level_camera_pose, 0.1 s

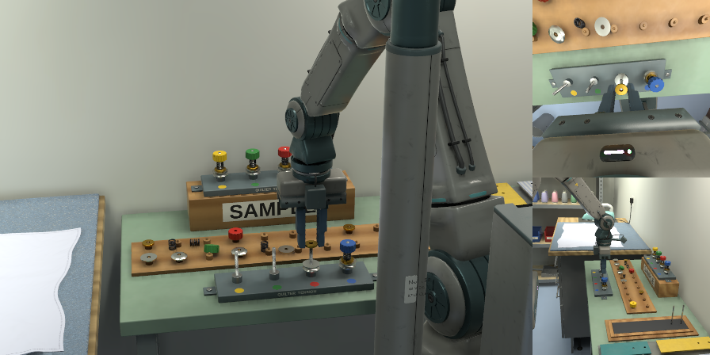R 66 707 1360, 0 100 0, 99 0 14, 22. Base. Camera 791, -1 40 92, 100 2 0
R517677590500600500599500514022 B500500500

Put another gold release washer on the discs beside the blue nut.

R517680590500600500599500514000
